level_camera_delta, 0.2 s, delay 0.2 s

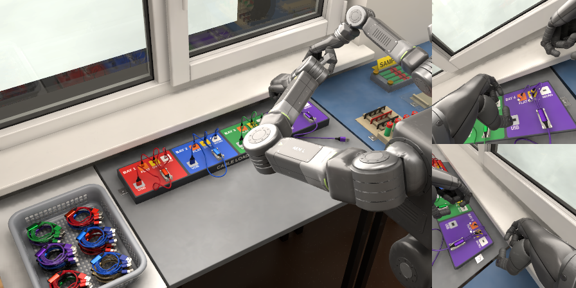R 336 1044 1512, -6 94 -34, -89 10 45, 9, tips 18 30 106, 17 64 108, 6 43 74, -10 40 66, -21 39 59. L 223 1056 1385, 9 99 14, 68 4 -73, 15, tips 17 -25 106, 17 -67 107, 6 -43 74, -10 -40 66, -22 -39 59. Base. Camera 1160, 0 67 75, 100 0 0

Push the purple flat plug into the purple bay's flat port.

R499498504499492496499t500500500i500500499m500500500r500500500l500500500 L505508511489488507497t501498500i500503501m500500500r500500499l500500500 B500500500
